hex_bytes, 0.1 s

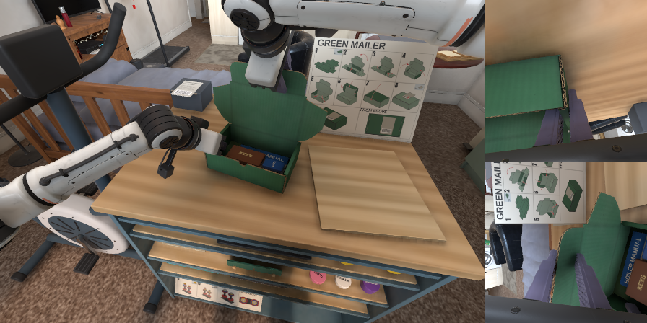R 92 207 483, 31 68 66, -29 73 -62, 29. L -65 401 487, 30 69 65, -91 0 42, 9. Base. Head 5 44. Camera 431, 0 69 72, 100 0 0

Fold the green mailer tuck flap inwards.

7FF82C8019298047F6D9F800800800800800800F04800800800800800
